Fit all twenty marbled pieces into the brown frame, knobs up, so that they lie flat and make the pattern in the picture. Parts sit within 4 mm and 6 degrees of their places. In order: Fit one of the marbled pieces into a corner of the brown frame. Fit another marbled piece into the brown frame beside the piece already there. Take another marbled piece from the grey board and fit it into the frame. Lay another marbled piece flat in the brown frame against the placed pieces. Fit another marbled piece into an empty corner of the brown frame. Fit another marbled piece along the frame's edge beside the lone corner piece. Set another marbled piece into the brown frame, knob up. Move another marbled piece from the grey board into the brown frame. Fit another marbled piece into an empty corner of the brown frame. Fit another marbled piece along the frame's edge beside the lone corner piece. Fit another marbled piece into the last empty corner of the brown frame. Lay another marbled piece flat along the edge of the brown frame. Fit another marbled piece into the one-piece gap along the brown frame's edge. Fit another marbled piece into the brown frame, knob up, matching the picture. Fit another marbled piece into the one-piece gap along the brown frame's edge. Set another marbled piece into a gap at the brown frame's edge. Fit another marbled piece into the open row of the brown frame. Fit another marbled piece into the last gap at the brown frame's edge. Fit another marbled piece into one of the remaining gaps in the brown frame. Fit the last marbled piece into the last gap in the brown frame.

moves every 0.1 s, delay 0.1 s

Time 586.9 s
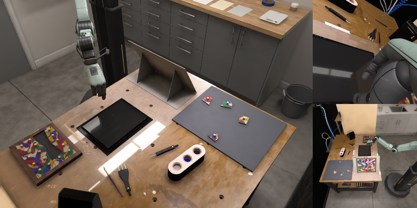C544 R428723500500600500533500406017t519531649i520581650m508552589r487549580e396689610

B449502465
B454502469
B459502472
B464501477
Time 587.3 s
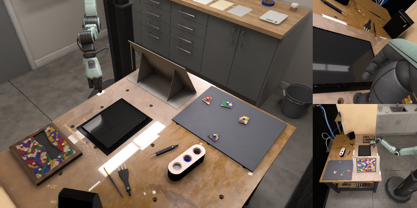C544 R423723513500600500522500402017t519531649i520581650m508552589r487549580e402689625

B470501481
R501500499 B476501484
B482501488
B489501493
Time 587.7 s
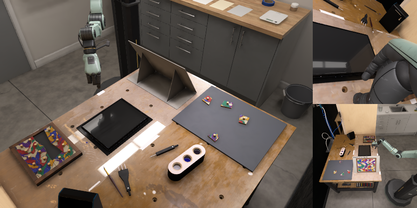C544 R421723520500600500516500401017t519531649i520581650m508552589r487549580e406689632

B496501496
B497501496
B494501491
B490501485
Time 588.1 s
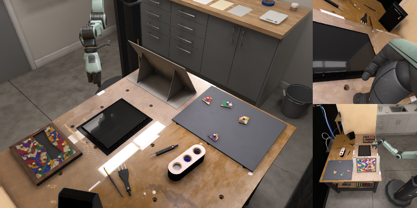C544 R420723521500600500515500401017t519531649i520581650m508552589r487549580e407689634

B486501481
B481501477
B477501473
B473501469
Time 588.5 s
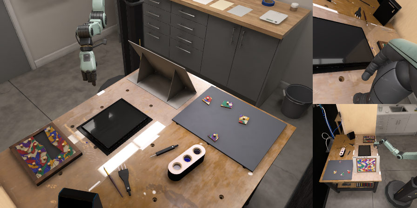C544 R411723526500600500508500400017t519531649i520581650m508552589r487549580e407689640

R500500501 B469501465
B465501460
R500499501 B462502454
B459502449
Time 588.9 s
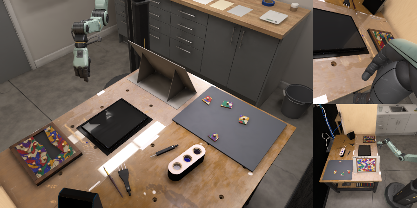C544 R400723537500600500495500400017t519531649i520581650m508552589r487549580e409689651

B456502448
B454502444
B452503440
B451503438
